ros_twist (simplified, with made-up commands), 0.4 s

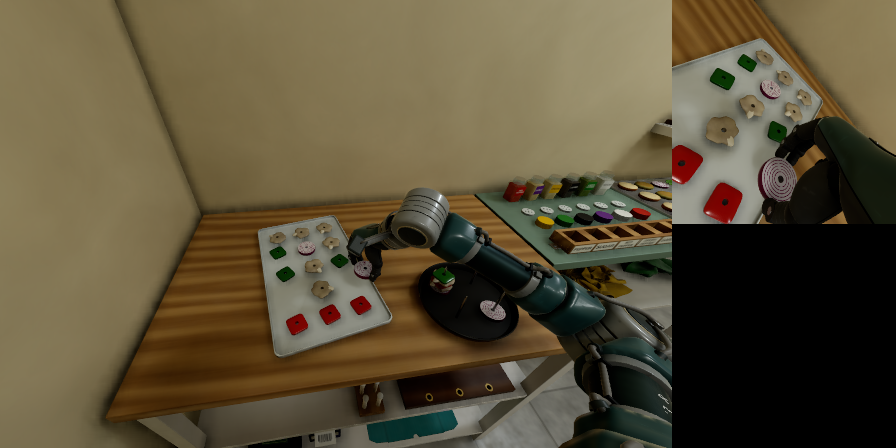R 500 -183 951, -1 0 -100, 97 26 -1, 44, tips 15 17 124, 24 75 125, 6 76 125, -10 42 57, -22 41 52. Base. Head -14 37. Camera 137 -25 1373, 77 -19 -61, -25 -97 0

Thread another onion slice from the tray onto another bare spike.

twist: {linear: {x: -0.038, y: -0.235, z: 0.033}, angular: {x: 0.00, y: 0.00, z: 0.00}}
gripper: {position: 0.029}
thumb: {thumb_x: 0.000, thumb_y: 0.000, thumb_z: 0.000}
index: {index_x: 0.000, index_y: 0.000, index_z: 0.000}
middle: {middle_x: 0.000, middle_y: 0.000, middle_z: 0.000}
ring: {ring_x: 0.000, ring_y: 0.000, ring_z: 0.000}
little: {little_x: 0.000, little_y: 0.000, little_z: 0.000}
cmd_vel: {linear: {x: 0.000, y: 0.000}, angular: {z: 0.000}}
head: {pan: 0.00, tilt: 0.00}
